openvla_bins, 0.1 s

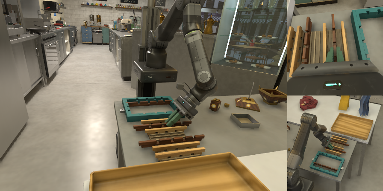R 107 118 719, -68 72 14, -24 -39 89, 9. Base. Camera 396, 6 -92 -39

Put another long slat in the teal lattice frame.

128 127 127 128 128 128 1 128 128 128
